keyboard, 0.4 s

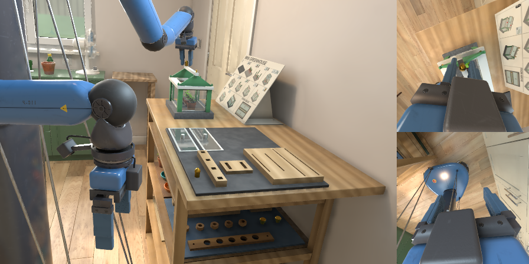R -125 348 466, 0 100 0, -5 0 -100, 94. L -44 173 1515, 8 97 25, 96 -1 -26, 30. Base. Camera 393, 3 33 94, 100 -8 0

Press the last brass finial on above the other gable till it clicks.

L> a1 r24 s3
